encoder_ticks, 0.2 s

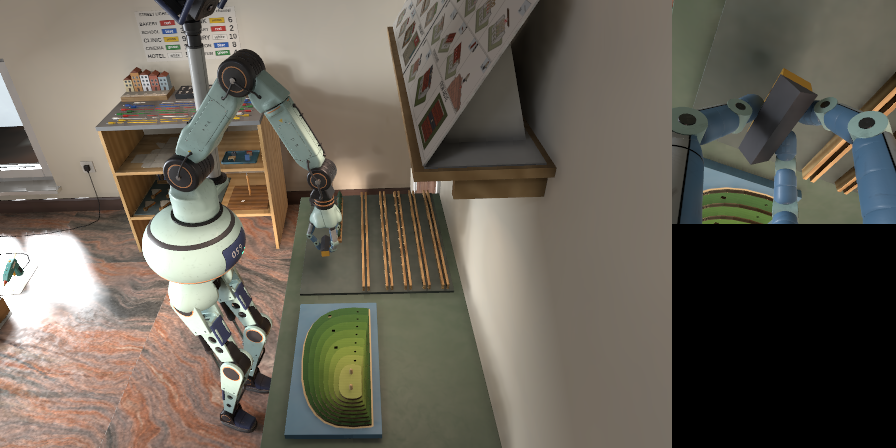R joints -2 27 120 -2 28 -11, 420 13 930, 1 -1 -100, 97 26 1, 25, tips 0 -26 147, 15 10 145, -14 10 146. Torso joints 320. Base. Camera 879 -1192 1909, -27 77 -57, 95 30 -6
2024,2359,3415,2030,2366,1917,25,0,-26,147,15,10,145,-14,10,146,320,0,0,2048

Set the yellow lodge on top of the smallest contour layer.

2051,2319,3397,2034,2426,1889,10,0,-19,145,14,5,144,-15,6,145,320,0,0,2048
